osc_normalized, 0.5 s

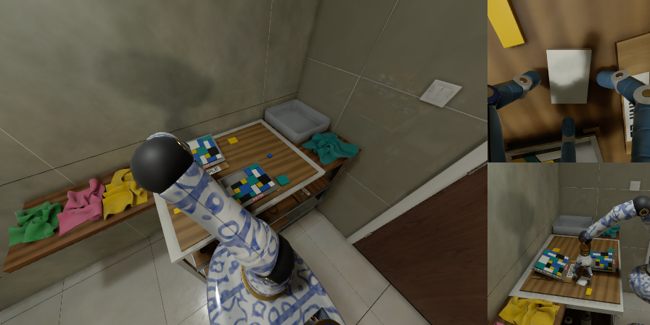R 491 94 53, 0 -1 -100, 69 -72 1, 74, tips 0 -45 146, 39 23 147, -39 22 146. Base. Head -30 48. Camera 9 111 710, 58 -34 -74, -50 -87 0

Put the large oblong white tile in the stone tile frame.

[-0.001, 0.000, -0.049, 0.000, 0.000, 0.000, -0.05, 0.000, 0.000, 0.000, 0.000, 0.000, 0.000, 0.000, 0.000, 0.000, 0.000, 0.000, 0.000, 0.000, 0.000]
